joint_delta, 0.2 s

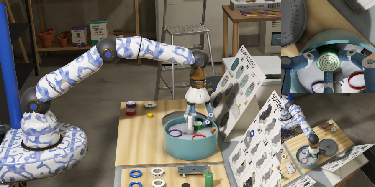R joints 3 51 0 54 1 77 80, 658 -32 92, -3 1 -100, 12 -99 -1, 39, tips 0 -26 147, 24 14 146, -24 14 147. Torso joints 509. Base. Camera 375 -1635 879, 4 93 -38, 100 -7 -5

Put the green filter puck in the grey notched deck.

R500500500501500499500485t500505499i495497499m506496498
